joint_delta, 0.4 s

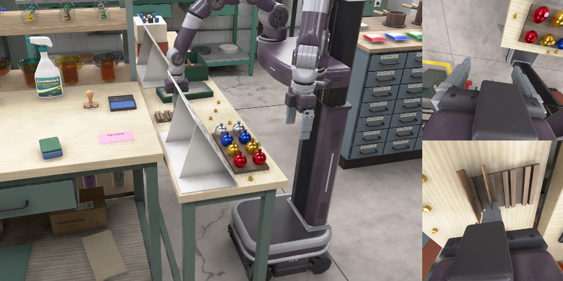R joints -9 51 31 69 0 28 -82, 501 -119 38, 0 0 -100, 100 2 0, 2. L joints 60 15 25 104 0 36 -60, 239 500 225, 0 0 -100, 0 -100 0, 94. Torso joints 795. Base. Camera 808 1577 841, -23 -84 -49, -97 25 2

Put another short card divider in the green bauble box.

R500493500504500503500498 L500500500500500500499500 B500500500
